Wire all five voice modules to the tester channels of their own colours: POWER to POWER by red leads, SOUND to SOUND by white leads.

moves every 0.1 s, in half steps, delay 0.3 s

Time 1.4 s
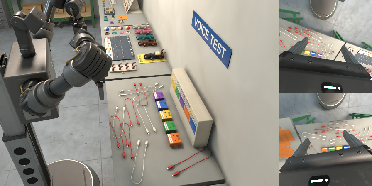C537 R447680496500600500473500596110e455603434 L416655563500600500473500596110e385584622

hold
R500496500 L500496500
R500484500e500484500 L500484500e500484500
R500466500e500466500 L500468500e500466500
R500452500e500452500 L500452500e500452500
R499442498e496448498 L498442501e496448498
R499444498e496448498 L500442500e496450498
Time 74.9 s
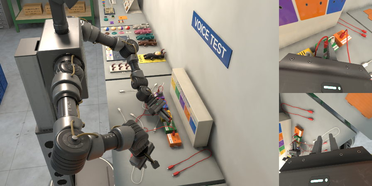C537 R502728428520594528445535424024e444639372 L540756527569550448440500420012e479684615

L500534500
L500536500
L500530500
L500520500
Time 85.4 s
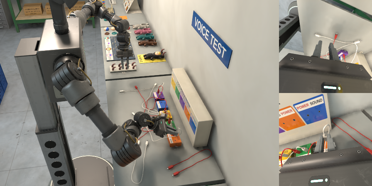C537 R546747493586551505505500400012e480704425 L471735638505594466597503523024e419641685

R500488500500492500500
hold
hold
hold
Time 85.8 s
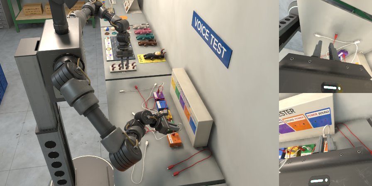C537 R546738493584550519522500402012e480694413 L471735638505594466597503522024e419641685

R502498503498482504500e511458470
R501498504496464508500
R500498500495450511500
R494504499497446510500
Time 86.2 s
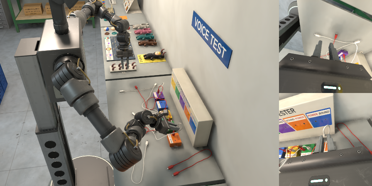C537 R546738493584550520523500403012e480694413 L471735638505594466597503523024e419641685

R496504498500444507500
R497502502504444502500
R498506504506442498500e502462482
R496512505505444494500
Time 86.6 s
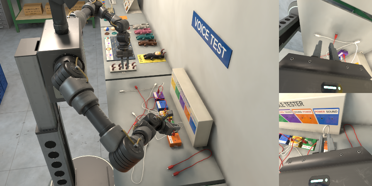C537 R546738494571555544553499415012e482681403 L471735638505594466597503523024e418641685

R493528505505444494500
R490548507505448497500
R492558499504462499500
R498556487502480499500
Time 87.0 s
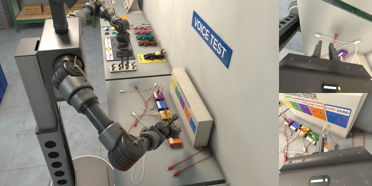C537 R546739495551552569581500441012e482673399 L471735638505594466597503522024e419641685

R500540486
R499518491
R499502498500500500500
R500498500
